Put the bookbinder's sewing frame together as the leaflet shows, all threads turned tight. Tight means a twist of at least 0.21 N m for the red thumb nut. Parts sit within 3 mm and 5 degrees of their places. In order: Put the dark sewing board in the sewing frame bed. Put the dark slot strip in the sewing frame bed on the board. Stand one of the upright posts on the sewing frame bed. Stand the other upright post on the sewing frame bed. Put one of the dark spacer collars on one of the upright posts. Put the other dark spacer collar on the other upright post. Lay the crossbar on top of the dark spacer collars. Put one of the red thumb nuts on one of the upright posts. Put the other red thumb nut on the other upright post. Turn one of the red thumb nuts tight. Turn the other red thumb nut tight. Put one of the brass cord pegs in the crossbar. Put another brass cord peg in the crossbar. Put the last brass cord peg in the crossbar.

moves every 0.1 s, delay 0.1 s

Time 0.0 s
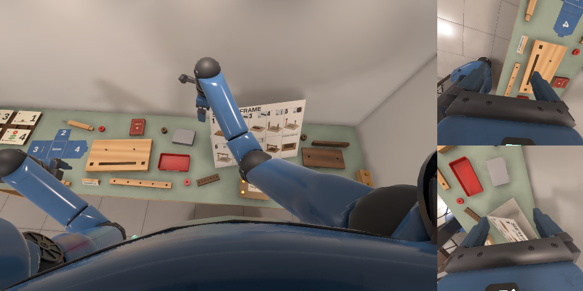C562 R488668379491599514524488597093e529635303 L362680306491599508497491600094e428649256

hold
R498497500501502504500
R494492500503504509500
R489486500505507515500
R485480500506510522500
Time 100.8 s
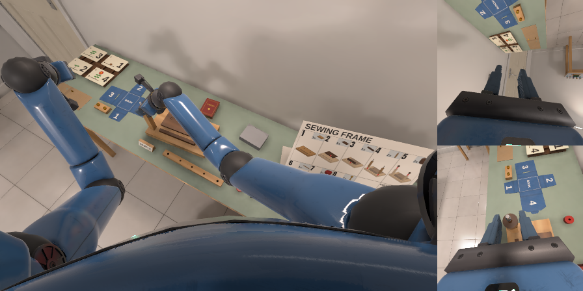C562 R425665378434569529540500592041e515630300 L380618374466564569411500455036e425639285

hold
R501497499
R504487498
R507476497
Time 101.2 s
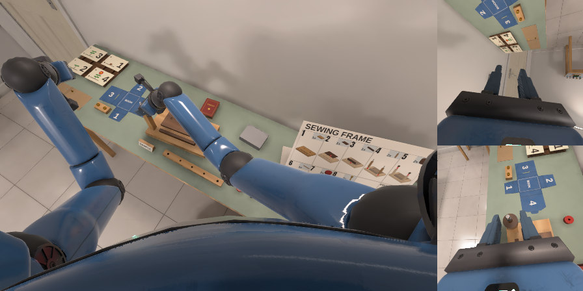C562 R425663378434569529540500592041e516631300 L380618374466564569411500455036e425638285

R511468494
R515469489500500500503
R522487476
R528508462500501500500
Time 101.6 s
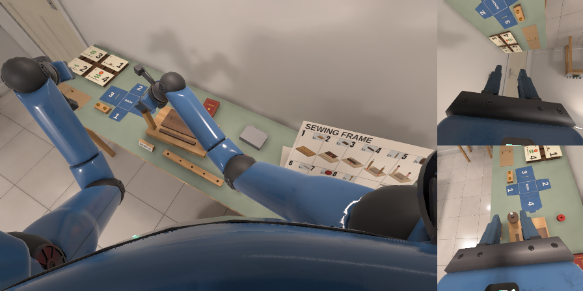C562 R431652374434569529540500592041e518633298 L380618374466564569411500455036e425638285

R531520455500502501500
R532522453
R532523453500501500500
R532524454500502500500
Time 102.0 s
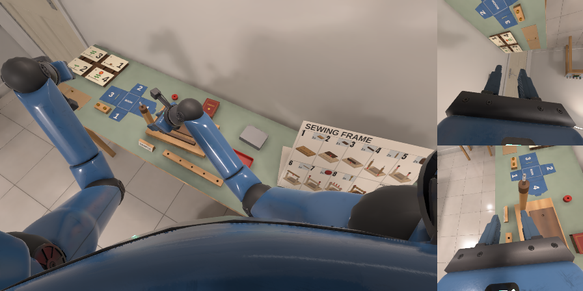C562 R444660355434568531542500591044e530645282 L380618374466564569411500455036e425638285

R532526457500502501500
R533530461500502501500
R534537471500502500500
R534542480500503500500
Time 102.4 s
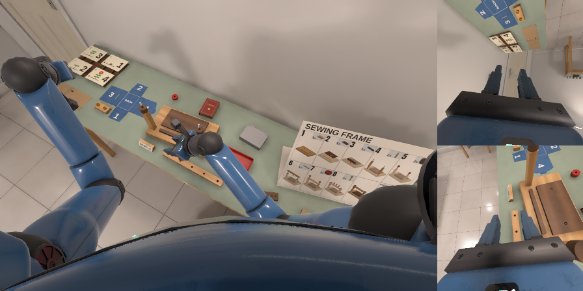C562 R461674336434568534545500589044e551653258 L380618374466564569411500455036e425638285

R530543488500503501500
R524539493500502501500
R514530496
R505521498501501500500
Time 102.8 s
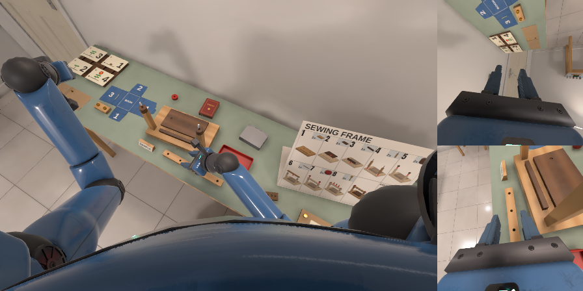C562 R471691332435567536548500588044e559652248 L380618374466564569411500455036e425638285

R501511500
hold
hold
hold
R500509499499500500500
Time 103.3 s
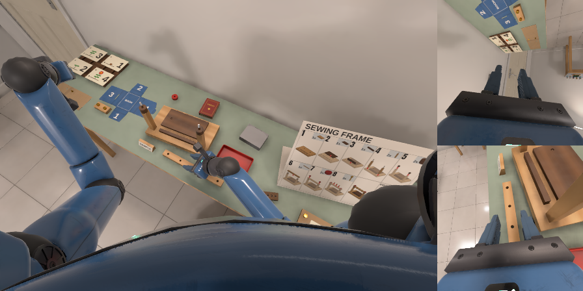C562 R471694332435567537549500587044e559652248 L380618374466564569411500455036e425638285

R500517499
R500519499
R500518499
R501515499
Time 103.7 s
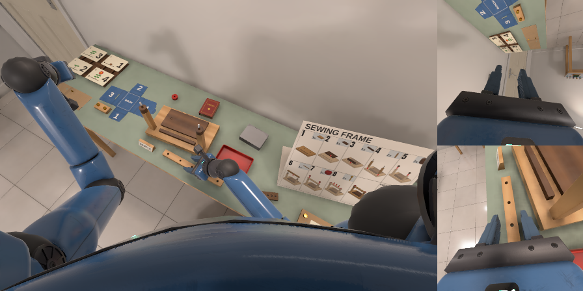C562 R471701332435567536549500587044e559652248 L380618374466564569411500455036e425638285

R501512500
R500507500
hold
R500499500
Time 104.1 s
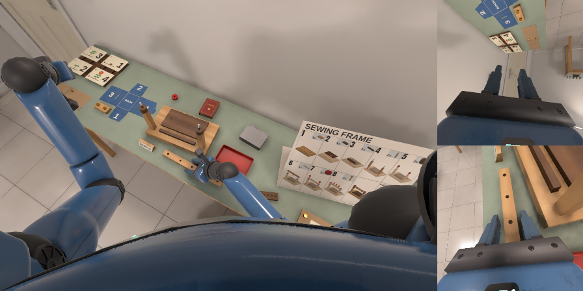C562 R471705332435567536549500587044e559652249 L380618374466564569411500455036e425638285

hold
R500500500500500500472
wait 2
R500499500
hold
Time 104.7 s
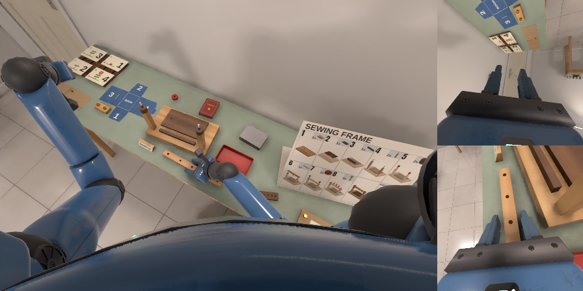C562 R471705332435567536549500587032e559652249 L380618374466564569411500455036e425638285

hold
hold
hold
R500497500
R500486500
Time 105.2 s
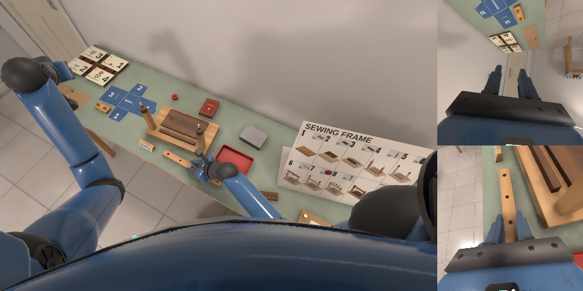C562 R471705332435567536549500587027e559652249 L380618374466564569411500455036e425638285

R499472501
R497459503
R495450506
R491447512500499500500
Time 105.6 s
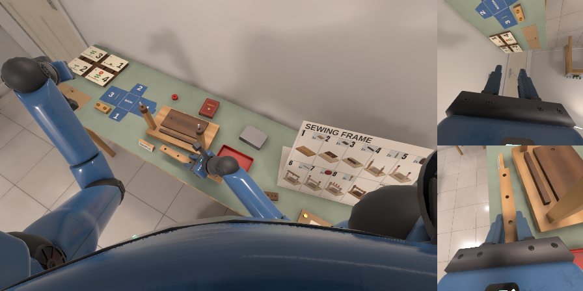C562 R470688333435567536549500587027e558653249 L380618374466564569411500455036e425639285

R487448518500498500500
R482449525500497500500
R478450530500497500500
R476452533500497500500
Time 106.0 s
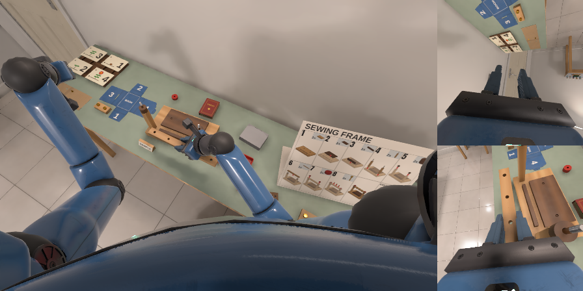C562 R463665343434567534546500589027e547652263 L380618374466564569411500455036e425638285

R475454534500497500500
R476456533501497500500
R479463529501497500500
R486485519
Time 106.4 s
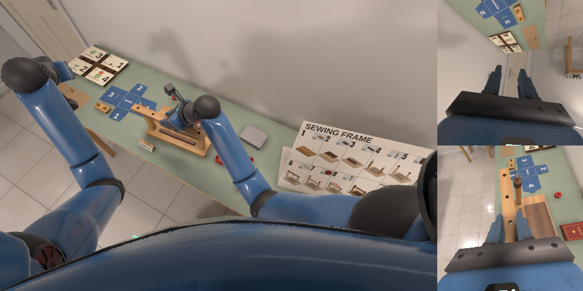C562 R453649356433567531542500591027e536648279 L380618374466564569411500455036e425638285

R494504509
R499508502
hold
R500500499500499500500
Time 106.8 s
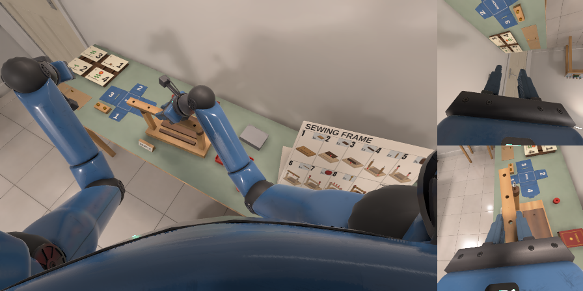C562 R451648360432567531541500591027e532645284 L380618374466564569411500455036e425638285

hold
hold
R504501509498500501500
R508503516496500502500
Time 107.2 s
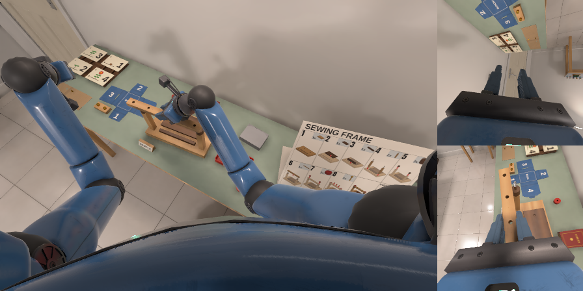C562 R451649362432567529540501592027e532644286 L380618374466564569411500455036e425638285

R507503514497500502500
R504503508498500502500
R502504503
R500503500
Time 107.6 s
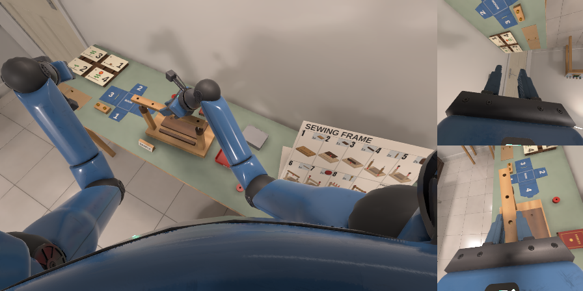C562 R453651366430566526540506592027e533644288 L380618374466564569411500455036e425638285

R500504499
R500504499
R500505500
R500505500
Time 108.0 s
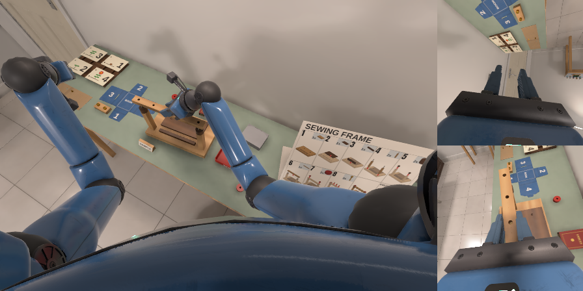C562 R453653366430566527540505592027e533644288 L380618374466564569411500455036e425638285

R501503500
hold
hold
hold
R499500501499500498500
